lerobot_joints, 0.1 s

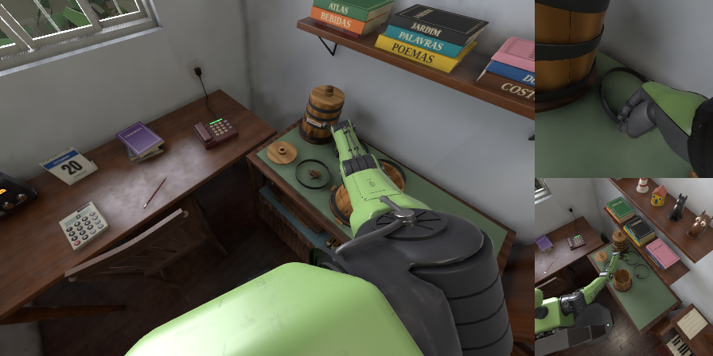R joints 37 35 32 -61 65, 511 -589 811, -1 12 -99, 9 -99 -12, 0, tips 15 40 124, 23 52 125, 6 52 125, -10 40 59. Torso joints 771. Base. Camera 114 -29 1513, 50 -22 -84, -41 -91 0
{"j1.pos": 37.3, "j2.pos": 34.9, "j3.pos": 31.6, "j4.pos": -60.7, "j5.pos": 65.0, "grip.pos": 0, "thumb_x.pos": 14.9, "thumb_y.pos": 40.3, "thumb_z.pos": 123.7, "index_x.pos": 22.8, "index_y.pos": 51.6, "index_z.pos": 125.0, "middle_x.pos": 6.0, "middle_y.pos": 51.9, "middle_z.pos": 124.5, "ring_x.pos": -9.9, "ring_y.pos": 40.4, "ring_z.pos": 58.9, "t1.pos": 771.4, "forward.pos": 0.0, "left.pos": 0.0, "turn_left.pos": 0.0}

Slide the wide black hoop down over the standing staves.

{"j1.pos": 38.1, "j2.pos": 34.6, "j3.pos": 29.3, "j4.pos": -59.0, "j5.pos": 64.8, "grip.pos": 0, "thumb_x.pos": 21.9, "thumb_y.pos": 80.2, "thumb_z.pos": 98.8, "index_x.pos": 18.3, "index_y.pos": 32.2, "index_z.pos": 114.6, "middle_x.pos": 4.2, "middle_y.pos": 34.0, "middle_z.pos": 113.6, "ring_x.pos": -9.9, "ring_y.pos": 41.5, "ring_z.pos": 56.7, "t1.pos": 793.6, "forward.pos": 0.0, "left.pos": 0.0, "turn_left.pos": 0.0}
